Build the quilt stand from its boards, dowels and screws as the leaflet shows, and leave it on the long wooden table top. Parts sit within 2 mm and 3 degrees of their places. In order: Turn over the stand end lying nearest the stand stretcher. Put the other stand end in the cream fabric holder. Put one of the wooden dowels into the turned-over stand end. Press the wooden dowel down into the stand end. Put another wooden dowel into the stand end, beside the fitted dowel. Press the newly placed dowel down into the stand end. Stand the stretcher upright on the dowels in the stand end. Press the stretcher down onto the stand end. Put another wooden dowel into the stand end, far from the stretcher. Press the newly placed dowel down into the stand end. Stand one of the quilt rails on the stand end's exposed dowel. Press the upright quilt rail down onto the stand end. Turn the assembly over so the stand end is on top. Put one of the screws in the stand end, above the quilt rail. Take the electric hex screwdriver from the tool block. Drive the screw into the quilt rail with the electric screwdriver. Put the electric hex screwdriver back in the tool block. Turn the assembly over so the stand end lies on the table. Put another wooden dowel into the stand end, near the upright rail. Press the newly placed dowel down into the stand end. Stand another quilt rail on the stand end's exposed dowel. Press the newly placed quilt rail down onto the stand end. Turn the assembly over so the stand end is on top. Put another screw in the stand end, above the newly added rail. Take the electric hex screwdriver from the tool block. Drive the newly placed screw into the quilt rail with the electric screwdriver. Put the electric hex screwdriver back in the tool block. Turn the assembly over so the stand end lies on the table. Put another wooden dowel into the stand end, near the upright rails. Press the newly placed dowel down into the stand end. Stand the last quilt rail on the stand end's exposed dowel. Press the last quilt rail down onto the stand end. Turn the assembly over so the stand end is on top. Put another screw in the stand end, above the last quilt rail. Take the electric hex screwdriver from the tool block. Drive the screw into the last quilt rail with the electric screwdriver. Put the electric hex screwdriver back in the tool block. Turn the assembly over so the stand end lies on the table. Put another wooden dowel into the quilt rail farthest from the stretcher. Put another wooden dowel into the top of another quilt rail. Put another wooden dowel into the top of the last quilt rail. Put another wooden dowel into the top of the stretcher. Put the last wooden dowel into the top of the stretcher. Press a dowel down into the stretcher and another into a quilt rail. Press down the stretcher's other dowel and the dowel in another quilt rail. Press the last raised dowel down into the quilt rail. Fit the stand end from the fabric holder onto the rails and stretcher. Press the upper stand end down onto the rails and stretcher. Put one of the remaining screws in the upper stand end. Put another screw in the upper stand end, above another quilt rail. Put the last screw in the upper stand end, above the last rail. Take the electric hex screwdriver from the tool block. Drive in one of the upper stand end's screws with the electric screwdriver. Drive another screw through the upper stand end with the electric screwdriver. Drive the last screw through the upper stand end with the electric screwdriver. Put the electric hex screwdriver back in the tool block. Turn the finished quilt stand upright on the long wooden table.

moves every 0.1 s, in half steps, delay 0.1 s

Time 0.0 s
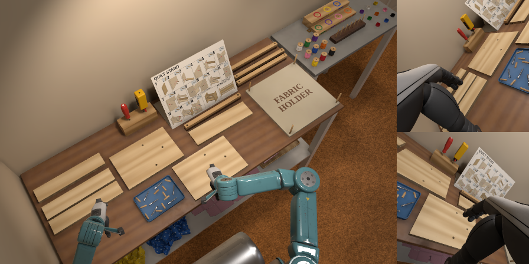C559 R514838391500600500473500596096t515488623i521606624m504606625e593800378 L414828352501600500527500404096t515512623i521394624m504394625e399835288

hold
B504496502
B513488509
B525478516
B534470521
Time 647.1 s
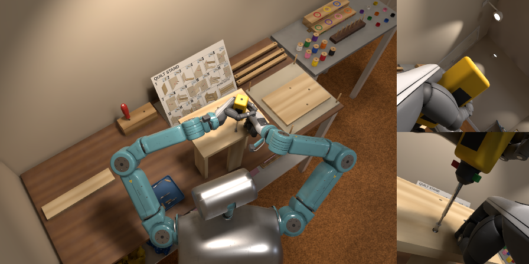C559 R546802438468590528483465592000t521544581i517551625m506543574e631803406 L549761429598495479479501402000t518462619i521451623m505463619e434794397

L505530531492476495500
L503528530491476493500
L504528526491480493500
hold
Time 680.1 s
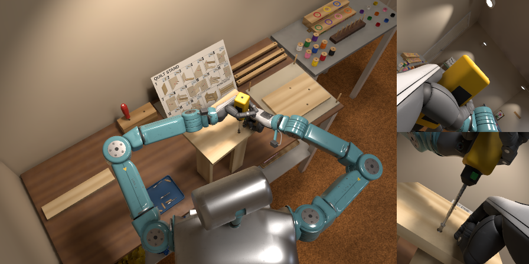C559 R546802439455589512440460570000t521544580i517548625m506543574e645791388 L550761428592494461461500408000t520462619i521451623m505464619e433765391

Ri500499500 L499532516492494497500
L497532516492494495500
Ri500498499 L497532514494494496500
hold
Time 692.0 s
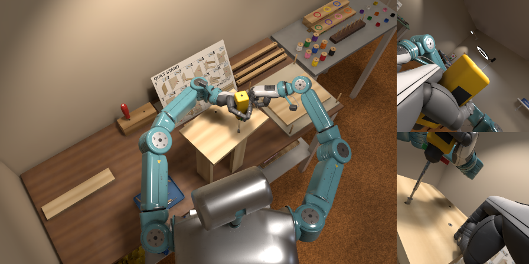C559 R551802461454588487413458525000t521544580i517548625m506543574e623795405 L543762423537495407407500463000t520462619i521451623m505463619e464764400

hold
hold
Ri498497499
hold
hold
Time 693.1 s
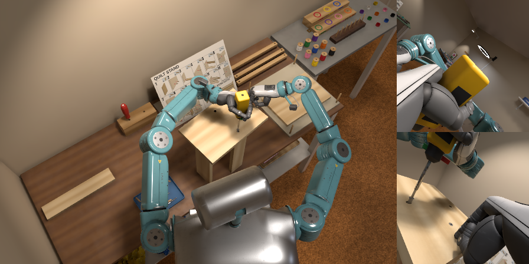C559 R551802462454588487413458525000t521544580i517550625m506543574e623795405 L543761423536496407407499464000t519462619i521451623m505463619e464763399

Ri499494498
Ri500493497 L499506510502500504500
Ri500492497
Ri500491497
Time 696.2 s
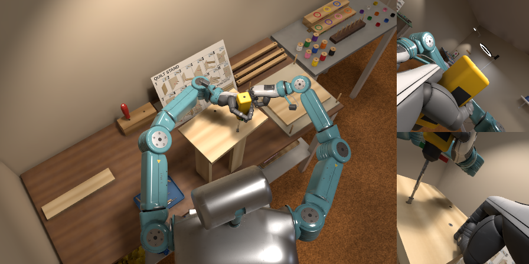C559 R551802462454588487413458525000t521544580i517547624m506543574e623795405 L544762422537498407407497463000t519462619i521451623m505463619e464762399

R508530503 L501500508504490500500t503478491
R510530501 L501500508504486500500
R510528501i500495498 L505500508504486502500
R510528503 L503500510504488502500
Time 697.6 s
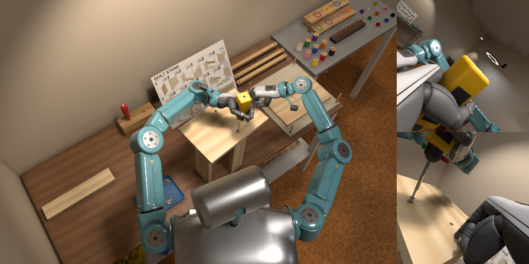C559 R552802461454588487413458525000t521544580i517549625m506543574e624795405 L546762423549497413413497451000t519462619i521451623m505463619e457759397

R508528505i500493497 L499500508
hold
hold
Ri500494497
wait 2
R503528506 L497498508504500502500
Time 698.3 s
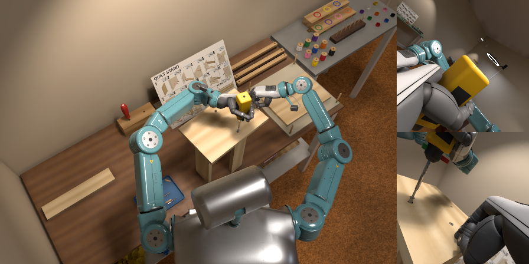C559 R552802461454588487413458525000t521544580i517549625m506543574e624795405 L545762423549497413413497451000t519462619i521451623m505463619e457759397

R499528508i500495498 L495498508504504502500
L497500508
hold
Ri499496498
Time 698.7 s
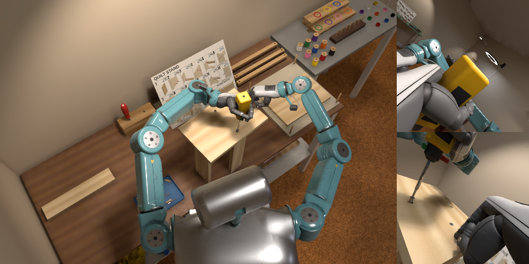C559 R551802461454588487413458525000t521544580i517549625m506543574e623795405 L545762423547497412412497453000t519462619i521451623m505463619e458759397

Ri499497498
hold
Ri499497499
Ri499498499
R504526504
R502520504 L499500506504500502500
R500514504
R500508504
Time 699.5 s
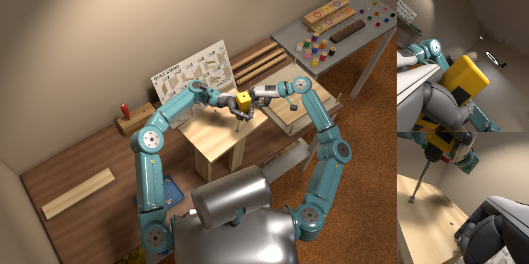C559 R551802461455588486413459525000t521544580i517549625m506543574e623795405 L545762423547497412412497453000t519462619i521451623m505463619e458759397

R502502502i499498499
R502496502i498500499
R500490500500502498500
R497484494500504500500i498501500
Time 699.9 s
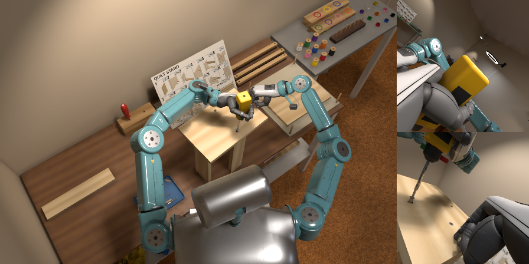C559 R552801462456589486412460526000t521544580i517546624m506543574e623794405 L545762423547497412412497453000t520462619i521451623m505463619e458759397

R495484486500512500500i499502501 L500500502
R494486475500522500500i500502501
R491492463500528500500
R488496455500534500500e562492457
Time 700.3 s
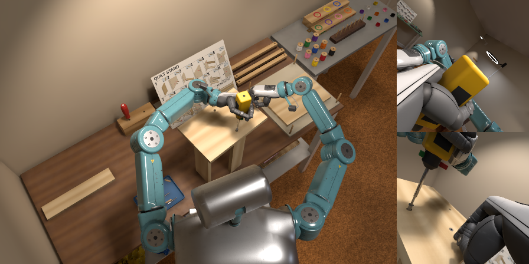C559 R550798458455589491415460536000t521544580i517547624m506543574e631794401 L545762423547498412412497453000t520462619i521451623m505463619e458759397

R486500451500538500500
R486500451500538500500
R486500451498538502500
R484500448498538502500
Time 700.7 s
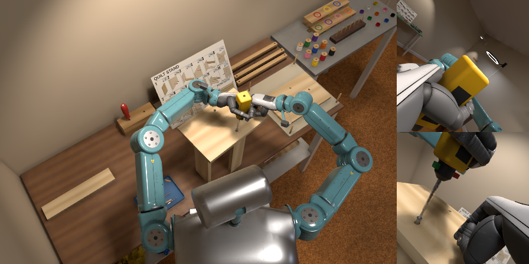C559 R548798448455589504428461557000t521544580i517548625m506543574e641790392 L545762423547498412412497453000t520462619i521451623m505463619e458759397

R486504455498532500500
R489510467500524500500
R494514481500516502500
R497514490500510502500
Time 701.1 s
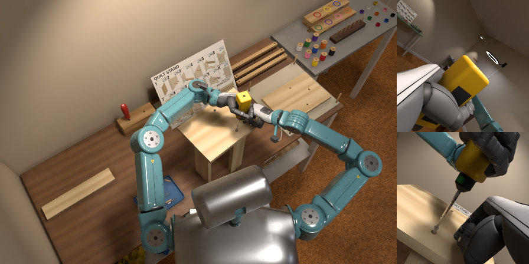C559 R545799440456589513441460571000t521544580i517548625m506543574e645788389 L545761423547498412412497453000t520462619i521451623m505463619e458759397

R498510496
hold
hold
hold
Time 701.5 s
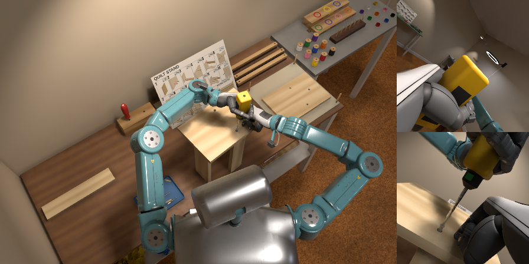C559 R545800439456588515444460572000t521544580i517548625m506543574e645789389 L545761423547498412412497453000t520462619i521451623m505463619e458759397

hold
R500500500
R500500498
hold
R500500498
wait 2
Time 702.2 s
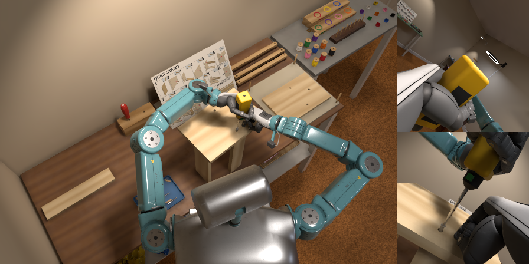C559 R545800439456588515444460572000t521544580i517548625m506543574e645789388 L545761423547498412412497453000t520462619i521451623m505463619e458759397

hold
R496504506
R493506507
R494510505
R498512504
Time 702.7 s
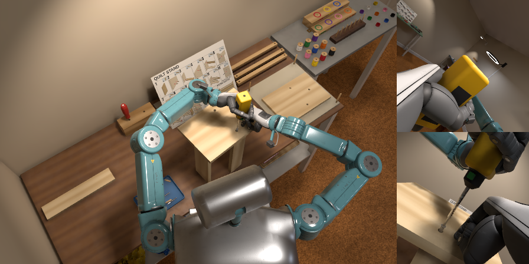C559 R544801440456588515444460572000t521544580i517548625m506543574e644789389 L545761423547498412412497453000t520462619i521451623m505463619e458759397

R500516502
R500522500
R500524502
R500526504
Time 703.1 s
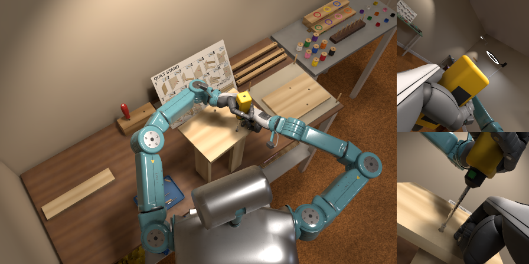C559 R544802439455588516444458572000t521544580i518548625m506543574e644790389 L545762423547498412412497453000t520462619i521451623m505463619e458759397

R498526504i499500500
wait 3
R500530504
R500534504
hold
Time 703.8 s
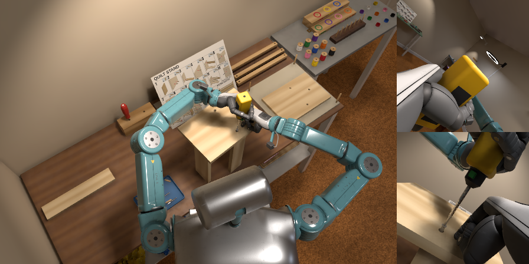C559 R544802439454587516444458571000t521544580i517548625m506543574e645790388 L545762423547498412412497453000t519462619i521451623m505463619e458759397

R499534506494502496500
hold
hold
L497498508502500500500
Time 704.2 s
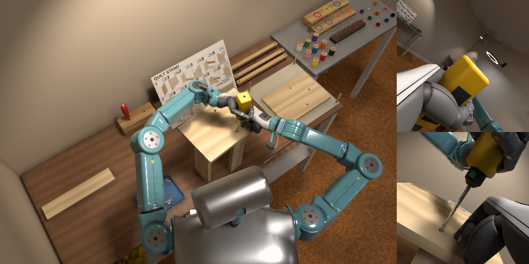C559 R544802439454587517445457572000t521544580i517548625m506543574e645790388 L545762423547498412412497453000t519462619i521451623m505463619e458759397

R500534504 L495498508502500498500m500500499
L496498506
L496498506502500498500
R498534504
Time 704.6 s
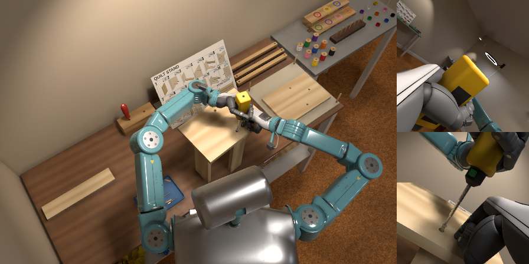C559 R544802439454587517445457572000t521544580i517549625m506543574e645790388 L545761423547496412412499453000t519462619i521451623m505463618e457759397

R498534504
hold
Ri500498499
hold
hold
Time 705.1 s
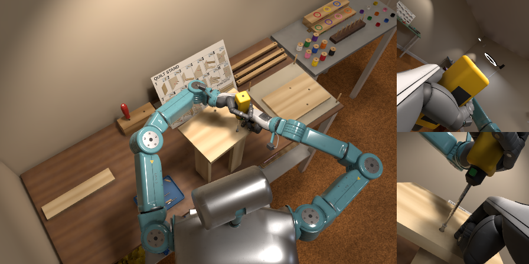C559 R544802439454587517445457572000t521544580i517549625m506543574e645790388 L544761423547496412412499453000t519462619i521451623m505463618e457759397

Ri500499500
Ri499500500 Lm500500501
Ri500499500
Ri500496499 L498506504502500500500
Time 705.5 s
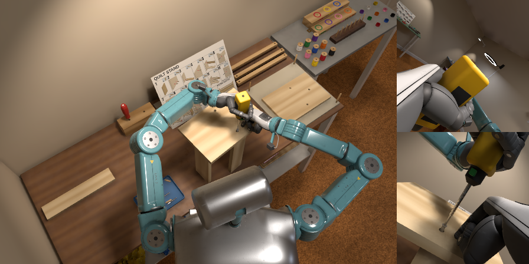C559 R544802439455587517445457572000t521544580i517550625m506543574e645790388 L544761423547496412412499453000t519462619i521451623m505463619e457760397

L498512504500500498500
L499516506496500498500
Ri500496499 L499518508494500497500
L501526506
